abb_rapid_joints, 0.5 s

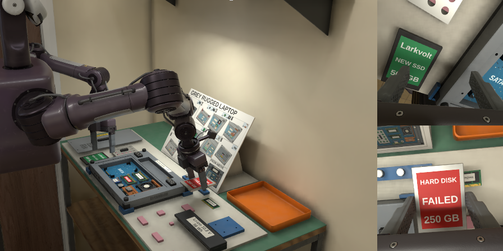R joints 109 28 -125 96 -55 1 -28, 559 -137 865, 25 2 -97, 8 -100 0, 69. L joints 101 77 -113 123 -72 5 -16, 359 278 853, -5 -19 -98, 50 -86 14, 84. Torso joints 685. Base. Camera -70 -1274 1564, 43 83 -36, 89 -46 1
T_ROB_R: MoveAbsJ [109.2,28.2,-125.5,95.8,-55.2,1.0,-27.8], vmax, fine, tool0;
T_ROB_R: g_MoveTo 68.8;
T_ROB_L: MoveAbsJ [100.8,77.0,-113.0,122.6,-72.3,5.3,-15.8], vmax, fine, tool0;
T_ROB_L: g_MoveTo 83.7;
Set_torso [684.6];
Set_base [0.0,0.0,0.0];

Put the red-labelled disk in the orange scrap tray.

T_ROB_R: MoveAbsJ [101.9,24.8,-126.9,68.5,-52.0,11.1,-46.0], vmax, fine, tool0;
T_ROB_R: g_MoveTo 58.8;
T_ROB_L: MoveAbsJ [101.1,80.3,-114.0,129.1,-77.3,-5.1,-30.8], vmax, fine, tool0;
Set_base [0.0,-0.1,0.0];
